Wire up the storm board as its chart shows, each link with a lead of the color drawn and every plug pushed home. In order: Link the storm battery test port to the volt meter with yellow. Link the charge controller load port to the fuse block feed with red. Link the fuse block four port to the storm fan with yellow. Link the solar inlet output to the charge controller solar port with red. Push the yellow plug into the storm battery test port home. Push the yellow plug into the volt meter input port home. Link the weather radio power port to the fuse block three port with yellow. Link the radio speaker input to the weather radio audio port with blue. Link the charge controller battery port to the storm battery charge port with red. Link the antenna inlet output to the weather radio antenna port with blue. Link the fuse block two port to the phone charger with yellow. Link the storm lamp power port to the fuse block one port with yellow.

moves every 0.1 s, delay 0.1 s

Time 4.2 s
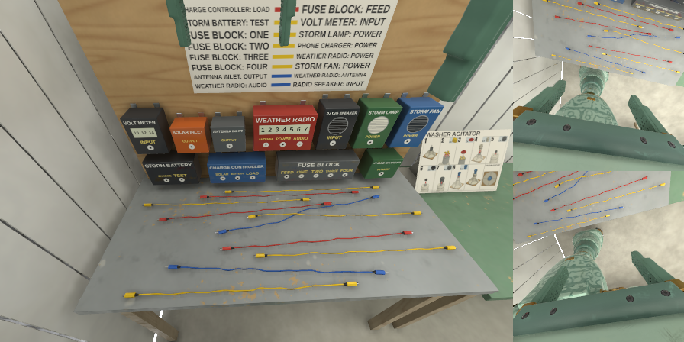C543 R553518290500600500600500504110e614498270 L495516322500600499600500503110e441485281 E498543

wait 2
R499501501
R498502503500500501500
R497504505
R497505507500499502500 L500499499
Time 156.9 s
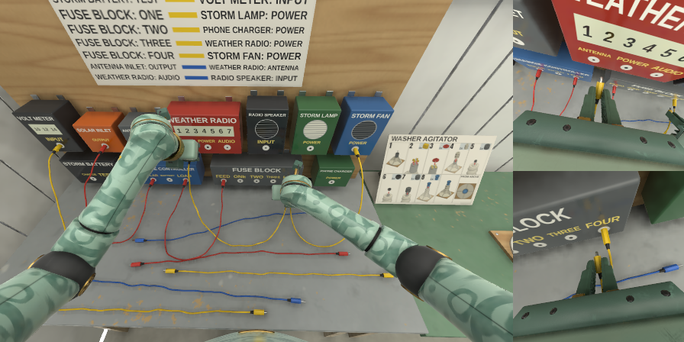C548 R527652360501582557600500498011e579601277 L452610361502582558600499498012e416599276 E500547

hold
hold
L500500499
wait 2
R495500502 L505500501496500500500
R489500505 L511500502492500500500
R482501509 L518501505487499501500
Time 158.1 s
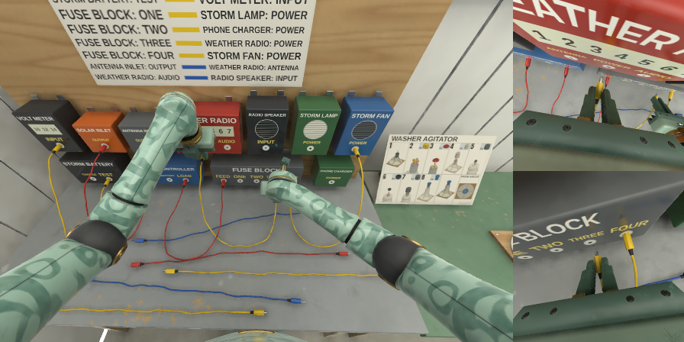C548 R517653366501582558600500498011e567598282 L462611365500594535600500498012e430591289 E500547

R498499510 L502499510
R500499510 L500499510
R500499509 L500499509
R500498509 L500499509
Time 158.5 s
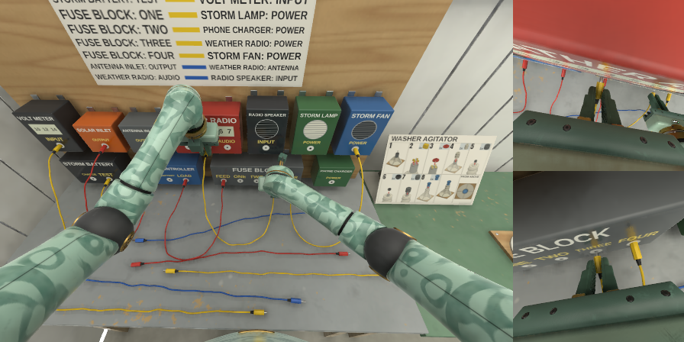C548 R517653370501582558600500498011e565597285 L463611369500594534600500498012e432588292 E500547

R501499510 L500499510
R501499511 L500499510
R500499511 L500499509
R500499510 L500499509
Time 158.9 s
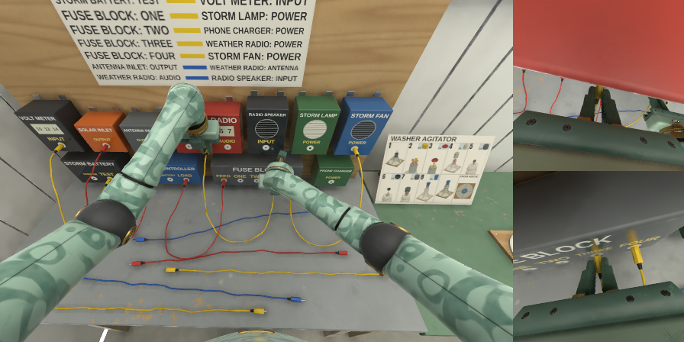C547 R517653373501582557600500498011e562595288 L463611372500595533600500498012e433586295 E500547

R500499507502500500500
L500499505
hold
R500499506
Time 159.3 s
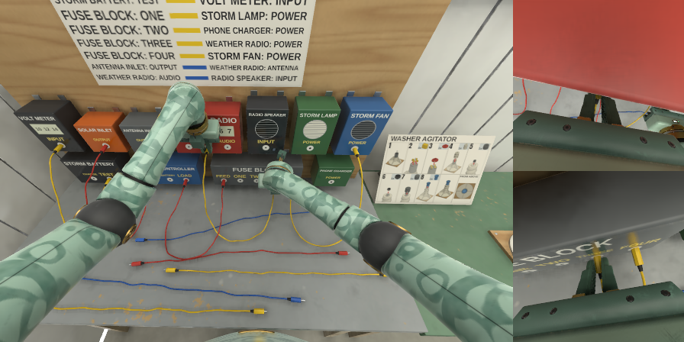C547 R517653373502582557600499498011e562595288 L463611372500595532600501498012e433586295 E500547

R500499503 L500499502
R500499499 L500499499
R500499498 L500499498
hold
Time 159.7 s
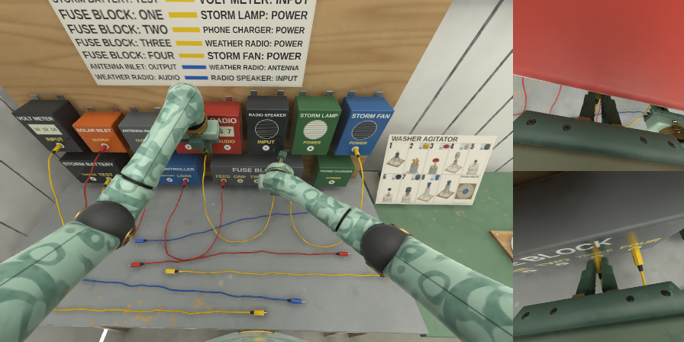C548 R517653371501582558600500498011e563596285 L463611371500594533600500498012e433587293 E500547

hold
R500499499500500500512 L500499499500500500512
hold
hold
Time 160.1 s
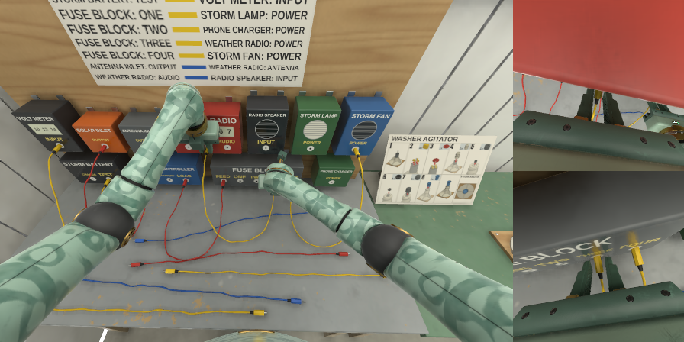C548 R517653371501582558600500498023e563596286 L463610371500594534600500498024e433587293 E500547

hold
R500499499 L500499499
R500497498 L500496498
R500495496 L500493496
R500492492e508501498 L500488492
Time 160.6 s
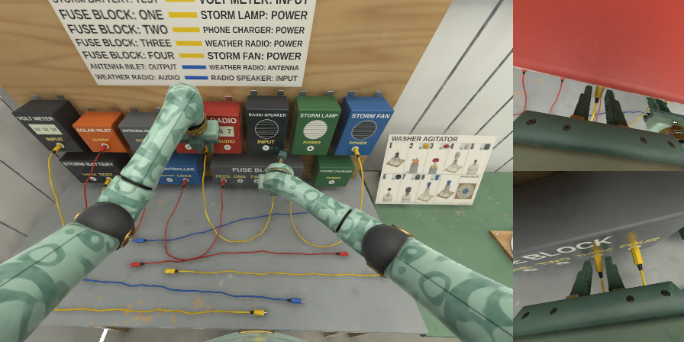C548 R517652371501582558600500498023e564596285 L463609370500594534600500498024e433587293 E500547

R500488489 L500484486
R500486484 L500482478
R500485479 L498484471500499500500e495510491
R501486475500501500500 L492489469501496500500e482508490
